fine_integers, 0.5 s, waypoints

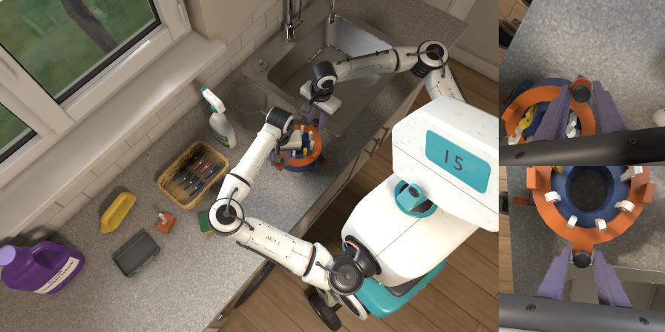R 479 -83 112, 0 0 -100, 99 15 0, 35. L 443 111 112, 0 0 -100, 59 81 0, 35. Base. Camera 39 439 1211, 37 -20 -91, -60 -79 -8
47892,-8306,11205,20478,23808,-82,3542,44300,11054,11213,-9662,-29885,8,3544,0,0,0

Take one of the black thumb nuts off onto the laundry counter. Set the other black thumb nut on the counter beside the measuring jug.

47913,-8310,11154,20523,23775,-87,42,44307,11027,11215,-9619,-29899,15,44,5,4,-2
